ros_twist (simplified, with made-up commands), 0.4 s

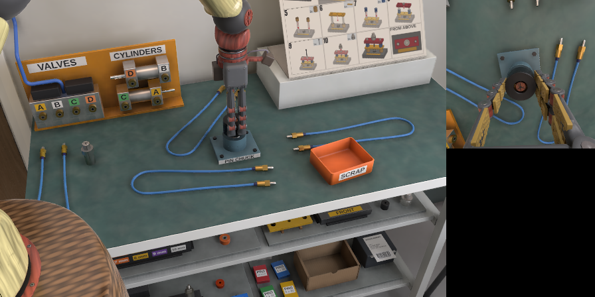R 430 -577 941, 0 0 -100, -96 29 0, 52. Camera -434 -155 1651, 70 -32 -64, -44 -90 -3

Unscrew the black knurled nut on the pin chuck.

twist: {linear: {x: 0.001, y: 0.000, z: 0.001}, angular: {x: 0.01, y: 0.00, z: 0.61}}
gripper: {position: 0.063}
